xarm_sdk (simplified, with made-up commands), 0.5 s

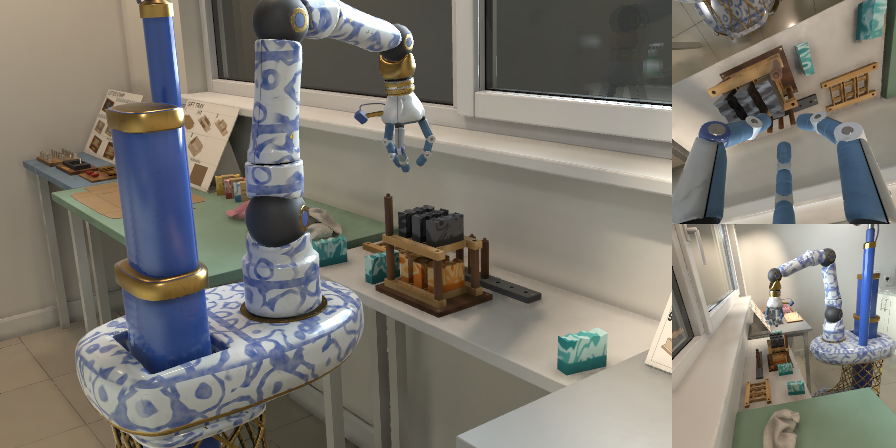R 443 99 282, 11 1 -99, 79 61 9, 35, tips 0 -25 146, 22 13 146, -22 13 146. Base. Camera -615 -1195 627, 53 80 -27, 82 -57 -5
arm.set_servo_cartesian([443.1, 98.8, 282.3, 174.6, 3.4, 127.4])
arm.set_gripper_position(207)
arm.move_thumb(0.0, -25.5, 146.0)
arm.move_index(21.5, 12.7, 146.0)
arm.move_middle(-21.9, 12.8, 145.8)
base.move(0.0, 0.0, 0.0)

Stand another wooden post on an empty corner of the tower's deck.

arm.set_servo_cartesian([536.7, 87.9, 192.6, 173.7, 5.1, 127.2])
arm.set_gripper_position(211)
arm.move_thumb(0.0, -25.6, 146.4)
arm.move_index(22.3, 12.8, 146.2)
arm.move_middle(-22.2, 13.0, 146.1)
base.move(-0.1, 0.0, 0.0)
